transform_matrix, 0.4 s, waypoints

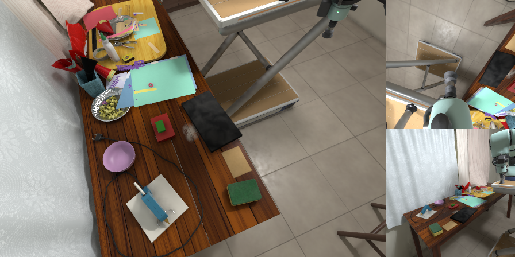R 191 506 320, -14 3 -99, 82 56 -10, 40. Camera 657 800 675, -11 -45 -89, -93 37 -7
matrix: -0.555 0.820 -0.141 0.191 0.826 0.563 0.027 0.506 0.102 -0.101 -0.990 0.320; gripper: 0.040

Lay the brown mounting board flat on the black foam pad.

matrix: -0.615 0.780 -0.114 0.205 0.781 0.623 0.052 0.512 0.111 -0.057 -0.992 0.310
